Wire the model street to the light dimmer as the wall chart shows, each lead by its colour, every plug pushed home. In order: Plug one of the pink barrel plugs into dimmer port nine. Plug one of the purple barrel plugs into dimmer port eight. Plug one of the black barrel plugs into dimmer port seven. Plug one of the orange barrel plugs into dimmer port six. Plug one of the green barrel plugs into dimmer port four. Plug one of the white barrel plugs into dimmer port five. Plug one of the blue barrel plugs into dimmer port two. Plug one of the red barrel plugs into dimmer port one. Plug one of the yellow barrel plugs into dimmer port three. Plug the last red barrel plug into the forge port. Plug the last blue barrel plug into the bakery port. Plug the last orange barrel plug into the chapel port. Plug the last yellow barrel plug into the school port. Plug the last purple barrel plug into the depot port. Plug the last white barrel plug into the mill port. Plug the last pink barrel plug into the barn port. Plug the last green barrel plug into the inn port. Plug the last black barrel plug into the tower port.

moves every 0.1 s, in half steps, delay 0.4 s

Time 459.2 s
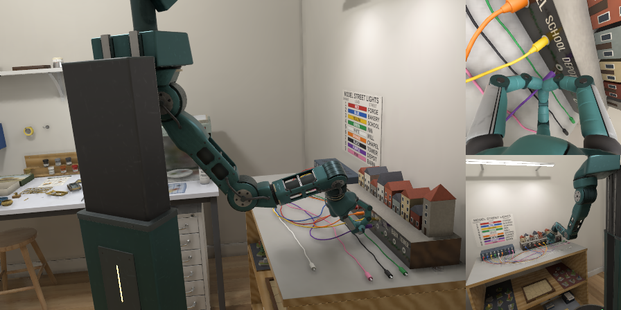C514 R595633527563578504545468417001t500490637i505503634m491505637e502593512

R516496502
R520494503t500509494i493496495m511494491
R526494502t500510493i492495494m512493490
R527494501t500511492i491495493m513492489
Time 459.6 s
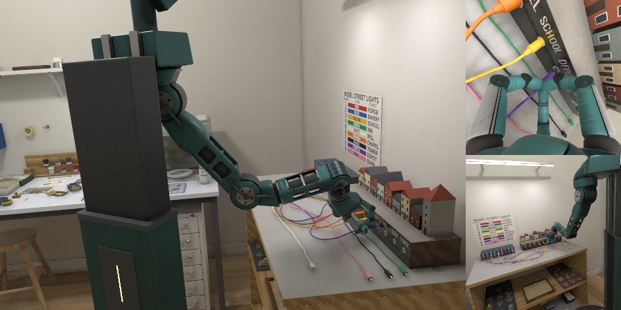C514 R598633527563578504545468416001t500490637i505503634m491505637e504591512

R524494501i491495493m514492488
R512500501
R504500501
R498500499
